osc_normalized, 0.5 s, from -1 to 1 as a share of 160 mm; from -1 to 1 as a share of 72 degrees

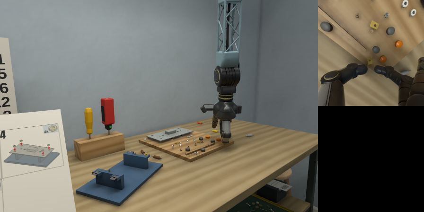R 465 -449 34, 4 -11 -99, 31 -94 12, 16, tips 0 -21 158, 30 125 157, 0 18 160, -30 125 157. Camera 296 537 349, 43 -89 -17, -90 -43 -2

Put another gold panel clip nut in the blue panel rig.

[0.004, -0.004, -0.075, 0.000, 0.000, 0.000, 0.79, 0.000, 0.000, 0.000, 0.000, 0.000, 0.000, 0.000, 0.000, 0.000, 0.000, 0.000, 0.000]
